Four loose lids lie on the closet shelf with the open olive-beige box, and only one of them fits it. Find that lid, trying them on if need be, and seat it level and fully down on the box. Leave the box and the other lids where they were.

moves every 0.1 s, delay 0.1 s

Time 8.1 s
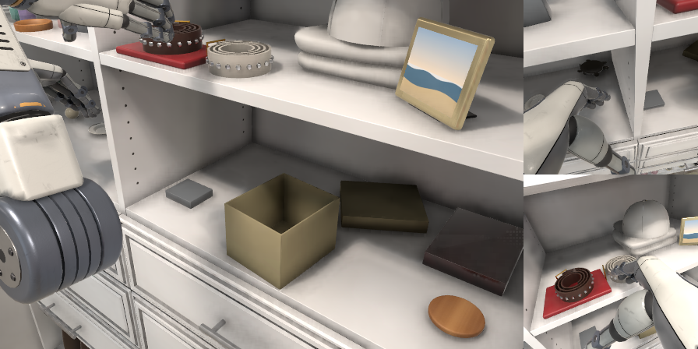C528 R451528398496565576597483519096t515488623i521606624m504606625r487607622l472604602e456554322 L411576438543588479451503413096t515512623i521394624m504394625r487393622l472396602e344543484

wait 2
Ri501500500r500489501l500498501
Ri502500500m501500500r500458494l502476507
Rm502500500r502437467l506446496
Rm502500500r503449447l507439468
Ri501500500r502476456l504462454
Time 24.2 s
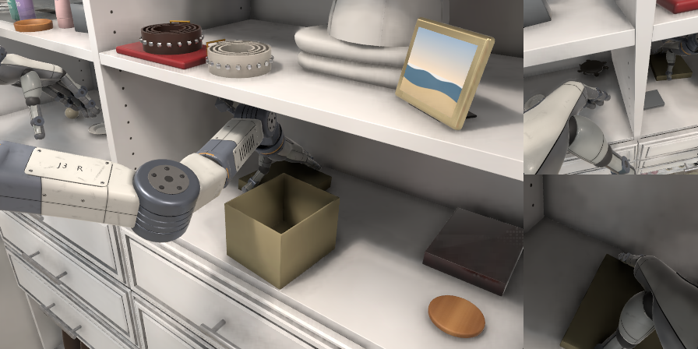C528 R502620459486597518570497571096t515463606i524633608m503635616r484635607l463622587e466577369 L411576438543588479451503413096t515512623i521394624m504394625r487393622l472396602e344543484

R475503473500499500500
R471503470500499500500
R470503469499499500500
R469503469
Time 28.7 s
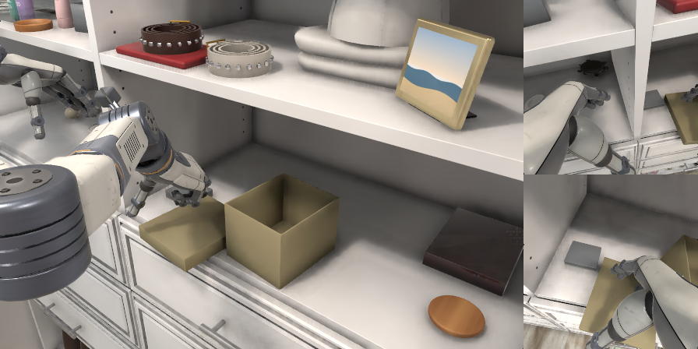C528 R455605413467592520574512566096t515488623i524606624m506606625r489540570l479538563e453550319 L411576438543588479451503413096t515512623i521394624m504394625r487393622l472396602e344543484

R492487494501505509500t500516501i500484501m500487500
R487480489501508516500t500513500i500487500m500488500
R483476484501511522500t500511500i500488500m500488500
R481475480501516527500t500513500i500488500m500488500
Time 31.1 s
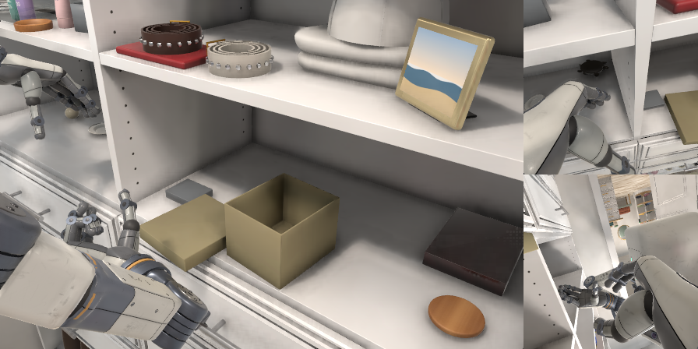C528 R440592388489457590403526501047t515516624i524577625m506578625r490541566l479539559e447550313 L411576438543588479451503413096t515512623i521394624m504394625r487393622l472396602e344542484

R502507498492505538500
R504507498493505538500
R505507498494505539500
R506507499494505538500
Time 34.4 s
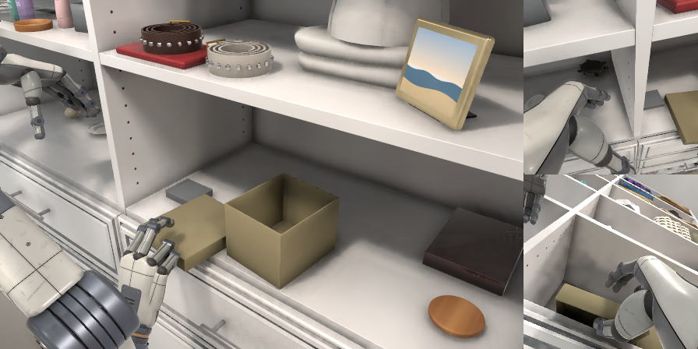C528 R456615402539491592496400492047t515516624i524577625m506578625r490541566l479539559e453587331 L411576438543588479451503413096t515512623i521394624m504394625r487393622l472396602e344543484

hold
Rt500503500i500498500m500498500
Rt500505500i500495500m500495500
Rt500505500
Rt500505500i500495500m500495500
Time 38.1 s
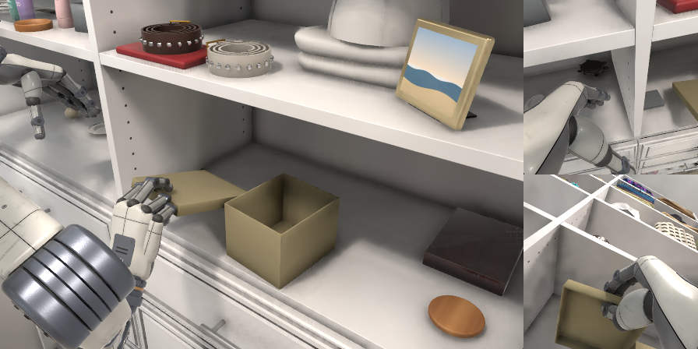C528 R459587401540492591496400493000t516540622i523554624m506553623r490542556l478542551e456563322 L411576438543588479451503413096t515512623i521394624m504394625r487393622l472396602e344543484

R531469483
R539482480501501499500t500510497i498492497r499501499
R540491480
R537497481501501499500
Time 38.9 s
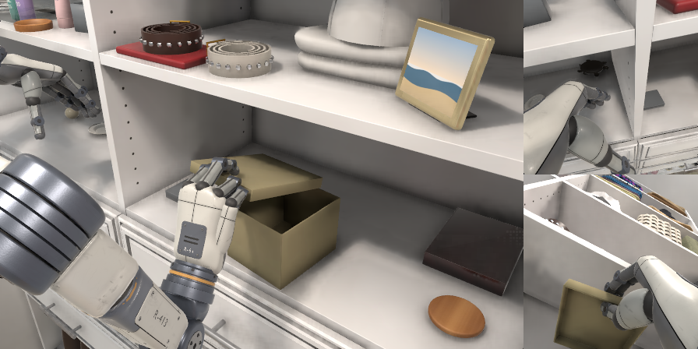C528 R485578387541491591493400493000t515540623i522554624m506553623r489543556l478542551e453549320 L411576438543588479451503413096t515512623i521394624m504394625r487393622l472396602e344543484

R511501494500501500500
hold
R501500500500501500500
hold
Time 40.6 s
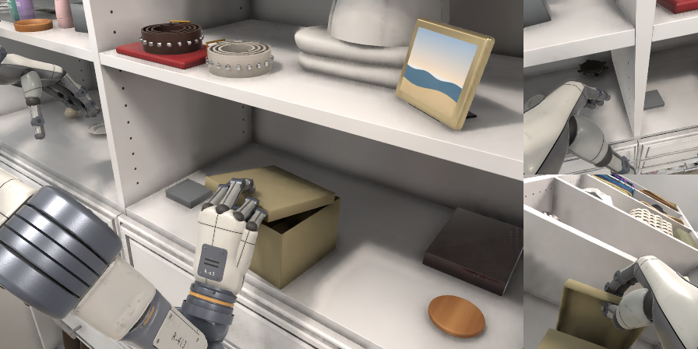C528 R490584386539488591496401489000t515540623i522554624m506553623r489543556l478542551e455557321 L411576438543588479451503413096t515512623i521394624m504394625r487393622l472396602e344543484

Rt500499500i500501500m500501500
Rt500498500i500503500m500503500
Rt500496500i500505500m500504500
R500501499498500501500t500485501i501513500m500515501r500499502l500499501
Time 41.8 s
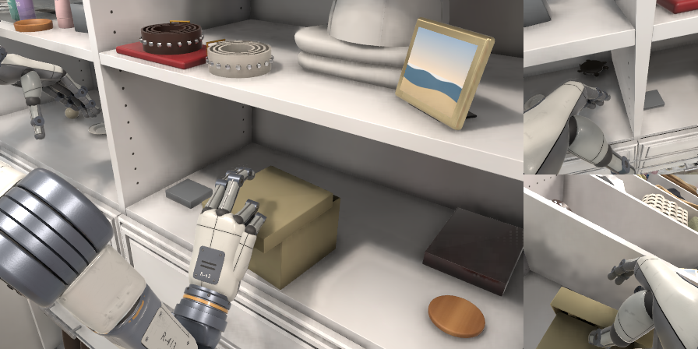C528 R489589385539506592503400506080t515499624i524594625m506594625r490540566l478540557e454552320 L411576438543588479451503413096t515512623i521394624m504394625r487393622l472396602e344543484

R500506500493500503500
R500506501494500502500l501500501
R500506501494500502500l501500501
R501506502494500503500
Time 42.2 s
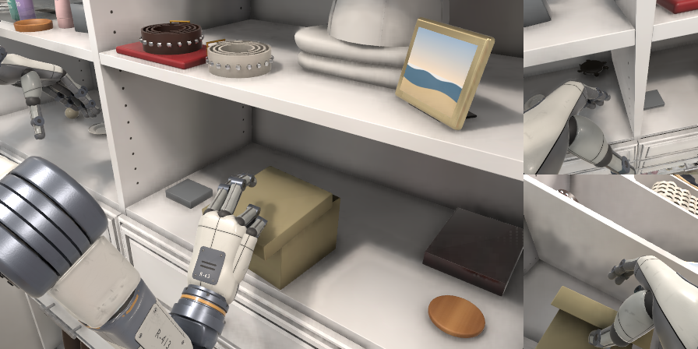C528 R489592385539516591506401515080t515499624i524594625m506594625r490540566l478540559e454549320 L411576438543588479451503413096t515512623i521394624m504394625r487393622l472396602e344543484

R501507502493500503500
R501508502493500503500
R501510502494500503500
R502511503494500503500
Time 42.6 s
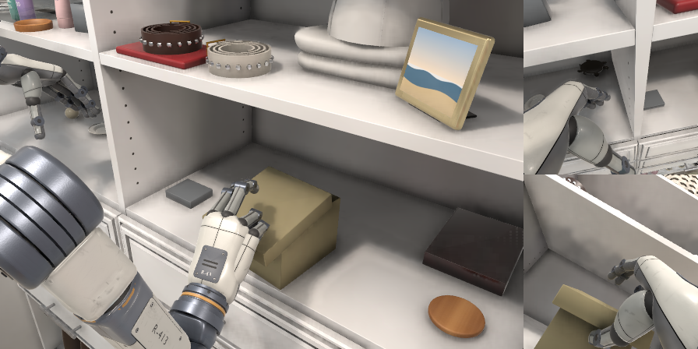C528 R489596386538527589511404524080t515499624i524594625m506594625r490540566l479540559e453548320 L411576438543588479451503413096t515512623i521394624m504394625r487393622l472396602e344543484

R503512504494500502500
R499508499495500501500
R492503492
R488500488
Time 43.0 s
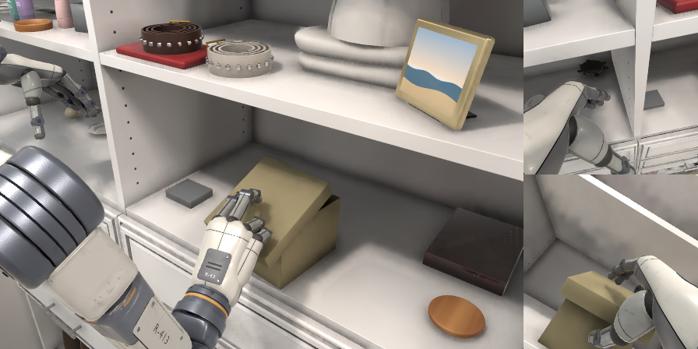C528 R489600386537534586513406532080t515499624i524594625m506594625r490540567l479540560e453547320 L411576438543588479451503413096t515512623i521394624m504394625r487393622l472396602e344543484

R488500488
R489498489
R490493491
R493488495
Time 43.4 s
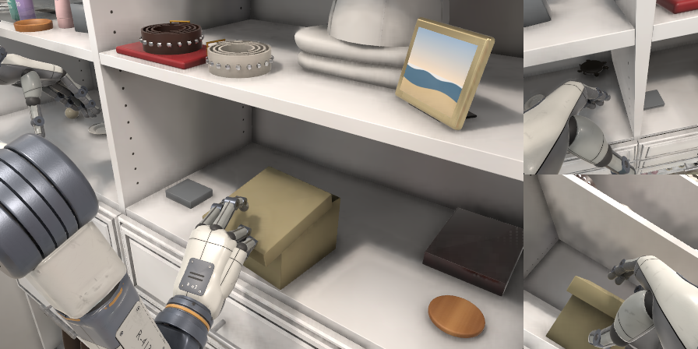C528 R485600381537534586513406532080t515499624i524594625m506594625r490540567l479540560e453545320 L411576438543588479451503413096t515512623i521394624m504394625r487393622l472396602e344543484

R496485499
R498483501e493484498
R499482501e492485497
R500487500
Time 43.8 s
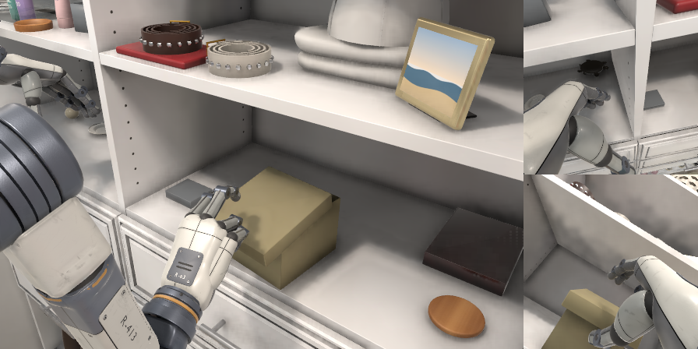C528 R482594380537534586513406532080t515499624i524594625m506594625r490540567l479540560e451539320 L411576438543588479451503413096t515512623i521394624m504394625r487393622l472396602e344543484

R500495500
hold
hold
R505499505
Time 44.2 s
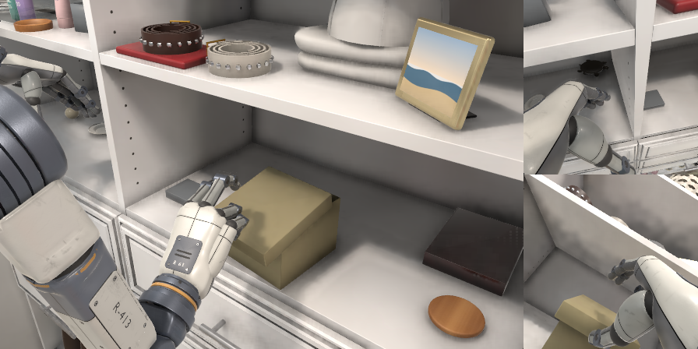C528 R482591380537534586513406532080t515499624i524594625m506594625r490540567l479540560e449536319 L411576438543588479451503413096t515512623i521394624m504394625r487393622l472396602e344543484

R509497509
R511497511
R511497511
R511497511
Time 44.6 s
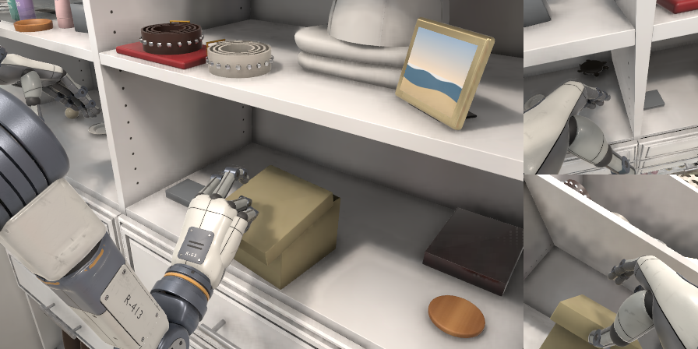C528 R487589385537534586513406532080t515499624i524594625m506594625r490540567l479540560e449537319 L411576438543588479451503413096t515512623i521394624m504394625r487393622l472396602e344543484

R511497511
R510497510
R508498508
R505499504500500500500
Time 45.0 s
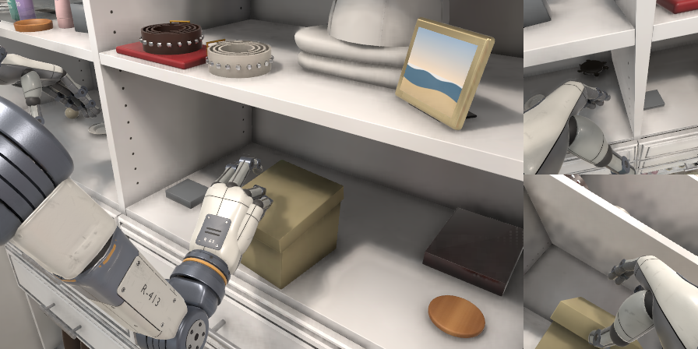C528 R491589389537534586513406532080t515499624i524594625m506594625r490540567l479540560e450538319 L411576438543588479451503413096t515512623i521394624m504394625r487393622l472396602e344543484

hold
hold
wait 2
Re496504494
Re493506490
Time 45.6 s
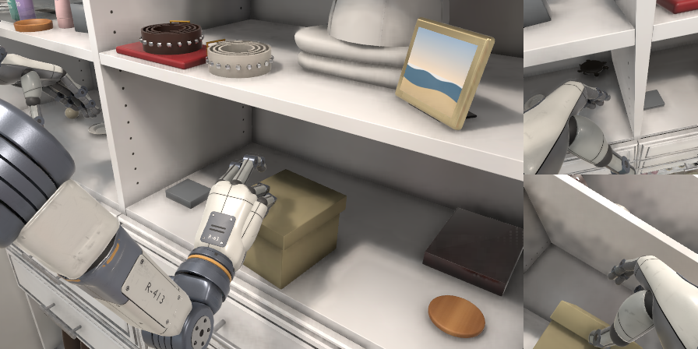C528 R491588389537534586513406532080t515499624i524594625m506594625r490540567l479540560e449539318 L411576438543588479451503413096t515512623i521394624m504394625r487393622l472396602e344543484

Re493507490
Re493507491
Re493508491
Re493505492
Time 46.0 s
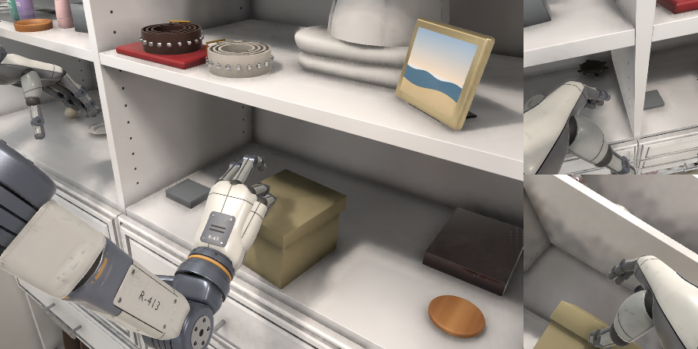C528 R491589389537534586513406532080t515499624i524594625m506594625r490540567l479540560e446542314 L411576438543588479451503413096t515512623i521394624m504394625r487393622l472396602e344543484

Re494505493
Re493507492
Re493508492
R500500500e493510492
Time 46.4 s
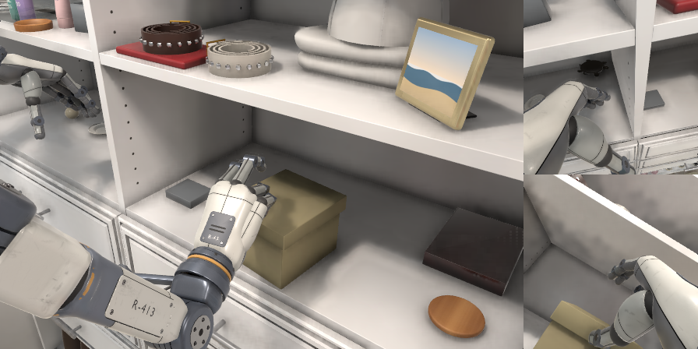C528 R491588389537534586513406532080t515499624i524594625m506594625r490540567l479540560e444545311 L411576438543588479451503413096t515512623i521394624m504394625r487393622l472396602e344543484

Re492508492
Re494509494
R498496499499500501500e490503492
R496490497496500502500e485494491
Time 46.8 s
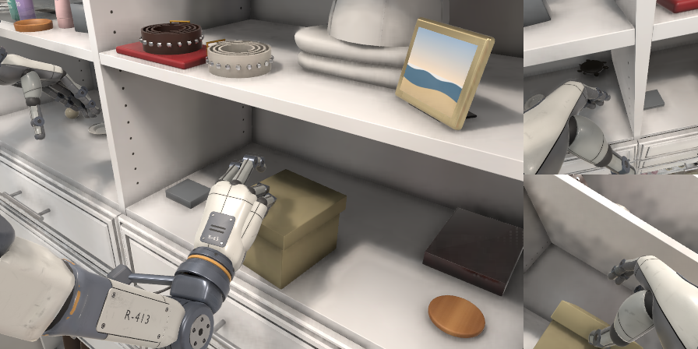C528 R491588389537534586514406532080t515499624i524594625m506594625r490540567l479540560e440548307 L411576438543588479451503413096t515512623i521394624m504394625r487393622l472396602e344542484

R496486499492499504500e479487489
R500483504487499506500e478486490
R506484510488500505500e488492495
R512490514493500503500
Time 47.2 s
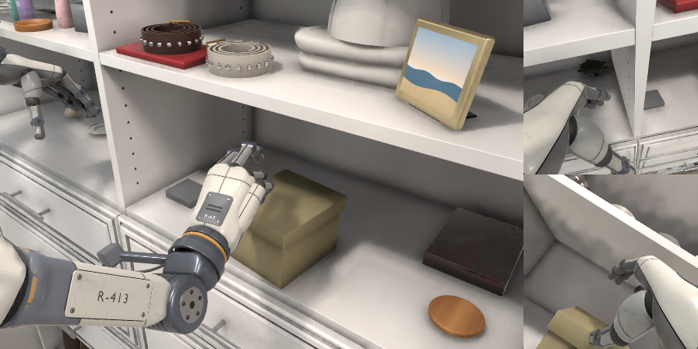C528 R491583390534549580519413545080t515499624i524594625m506594625r490540567l479540560e433543304 L411576438543588479451503413096t515512623i521394624m504394625r487393622l472396602e344542484

R516496517497500502500
R517499518
R517500518
R517500517
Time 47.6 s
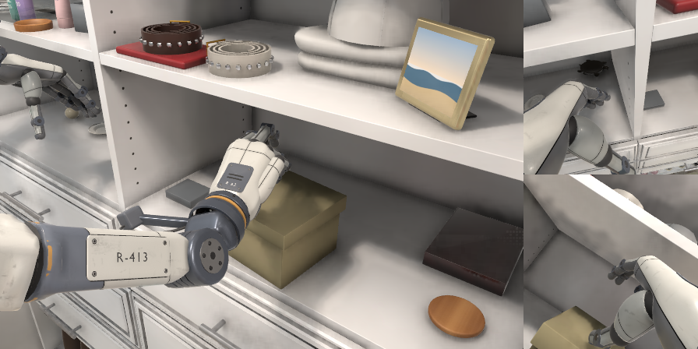C528 R498581397533553578521415549080t515499624i524594625m506594625r490540567l479540560e439546307 L411576438543588479451503413096t515512623i521394624m504394625r487393622l472396602e344542484

R515502515
R512505512
R508507508
R504508504
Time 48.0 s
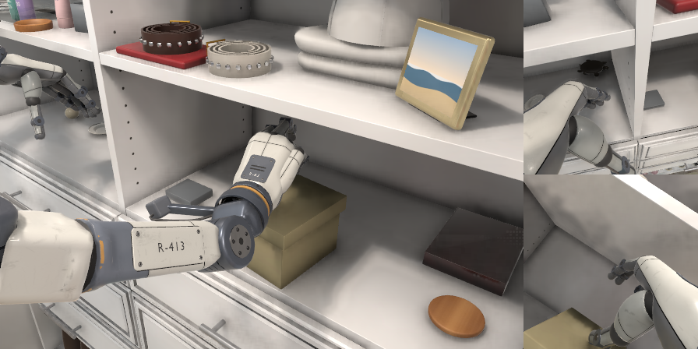C528 R504583403533553578521415549080t515499624i524594625m506594625r490540567l479540560e445549311 L411576438543588479451503413096t515512623i521394624m504394625r487393622l472396602e344542484

R501507501
hold
Rt499496500
Rt499495500
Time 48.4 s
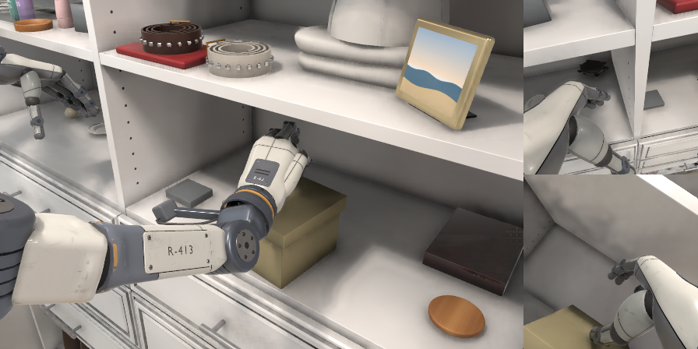C528 R504584404533553578521415548076t516503625i524594625m506594625r490540567l479540560e445550311 L411576438543588479451503413096t515512623i521394624m504394625r487393622l472396602e344542484

Rt499494500
R499500499t499493499
R497494497499501499500t499492499
R490491491499503499500t499492499
R481494483499506500500
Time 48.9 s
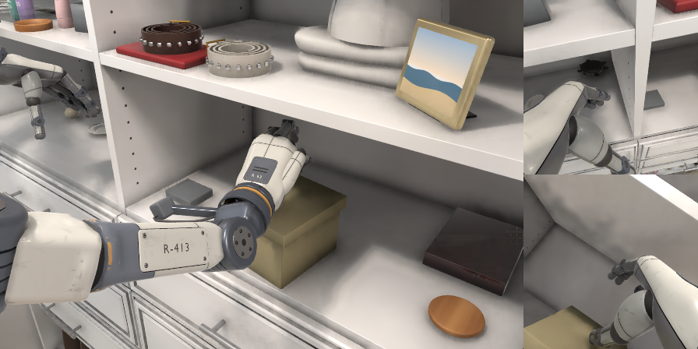C528 R502582402535553577522415549083t514497624i524594625m506594625r490540567l479540560e442548309 L411576438543588479451503413096t515512623i521394624m504394625r487393622l472396602e344543484

R474498477498508501500t500501500
R471499476498508501500t501504500
R472500478498508501500e463493483
R476500481499507501500
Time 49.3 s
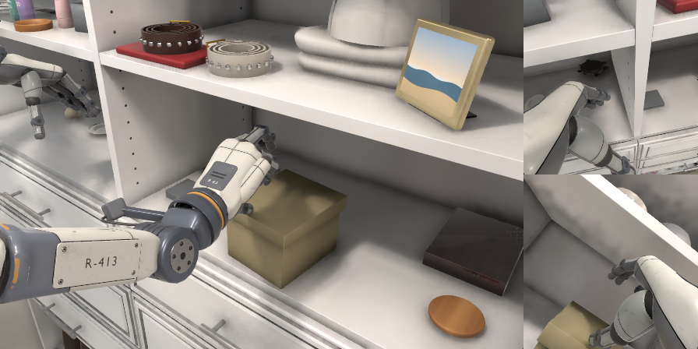C528 R491581392544556570529417548080t515499624i524594625m506594625r490540567l479540560e427544301 L411576438543588479451503413096t515512623i521394624m504394625r487393622l472396602e344542484

R480501483499506501500e470497490
R483501485499505501500e472498492
R488500490499503501500e481498496
hold
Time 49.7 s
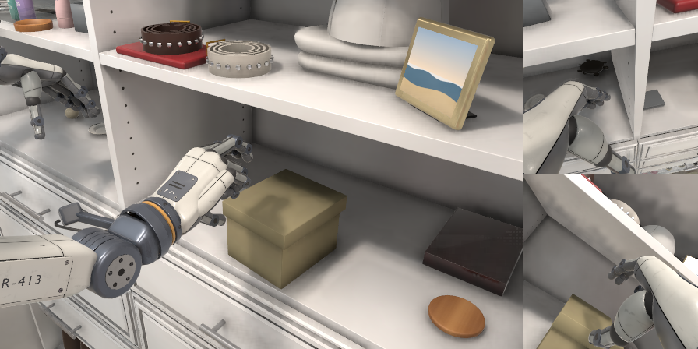C528 R484581385548557566533418546080t515499624i524594625m506594625r490540567l479540560e416543298 L411576438543588479451503413096t515512623i521394624m504394625r487393622l472396602e344543484

R499501500
hold
hold
hold
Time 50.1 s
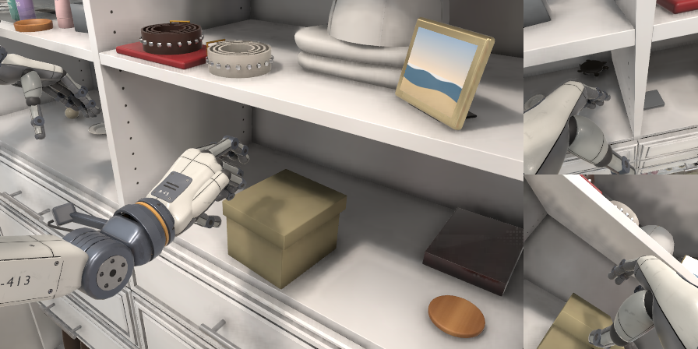C528 R483582385548558566534418547080t515499624i524594625m506594625r490540567l479540560e416542298 L411576438543588479451503413096t515512623i521394624m504394625r487393622l472396602e344543484

hold
hold
hold
hold
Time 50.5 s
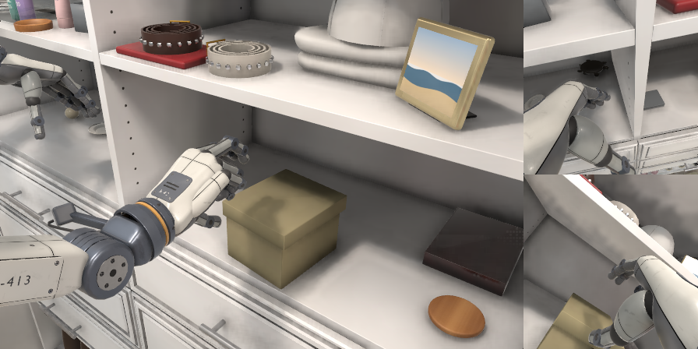C528 R483582385548558566534418547080t515499624i524594625m506594625r490540567l479540560e416542298 L411576438543588479451503413096t515512623i521394624m504394625r487393622l472396602e344543484

hold
hold
hold
hold
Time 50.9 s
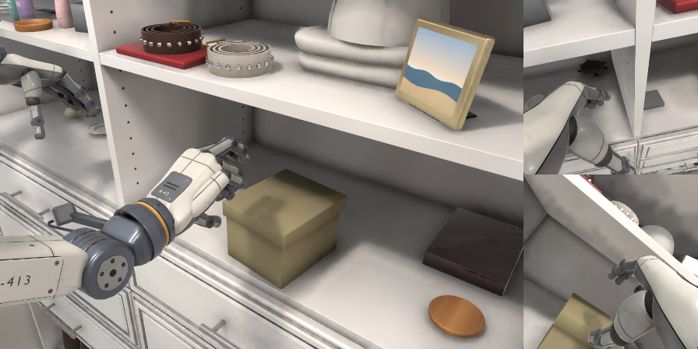C528 R483582385548558566534418547080t515499624i524594625m506594625r490540567l479540560e416542298 L411576438543588479451503413096t515512623i521394624m504394625r487393622l472396602e344543484

done
